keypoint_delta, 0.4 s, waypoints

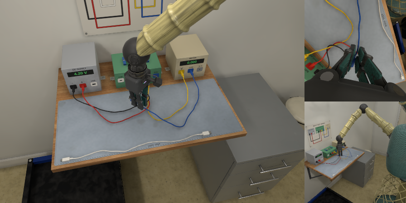R -42 659 580, 0 100 -1, -57 0 -82, 10. Camera 755, 1 75 66, 100 -1 0

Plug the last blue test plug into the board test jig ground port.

R560504577502499485499499518
